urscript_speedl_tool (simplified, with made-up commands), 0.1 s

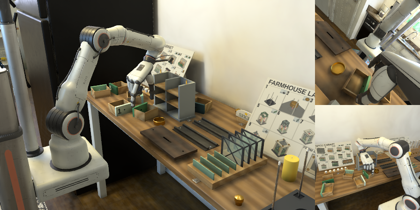R -89 604 1491, 1 100 0, -69 0 -73, 76, tips 21 0 176, 21 133 178, 9 62 106, -14 57 94, -31 56 85. Base. Camera 694, -1 39 92, 100 2 0

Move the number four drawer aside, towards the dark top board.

speedl(in_tool([-0.012, -0.029, 0.079, 0.00, 0.00, 0.00]), a=5)
rq_move(112)
set_thumb([0.000, 0.000, 0.000])
set_index([0.000, 0.000, 0.000])
set_middle([0.000, 0.000, 0.000])
set_ring([0.000, 0.000, 0.000])
set_little([0.000, 0.000, 0.000])
set_base([0.000, 0.000, 0.00])
